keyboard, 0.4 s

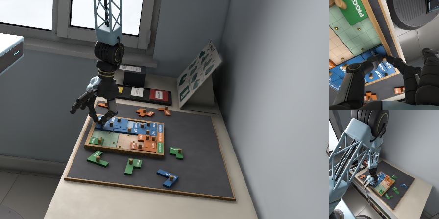R -154 650 1346, -5 100 4, -89 -6 46, 9, tips 0 -17 176, 30 106 171, 0 16 178, -30 105 171. Base. Camera 706, 6 39 92, 99 -15 0

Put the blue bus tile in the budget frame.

> z3 thumb 0 -3 1 middle 0 5 2
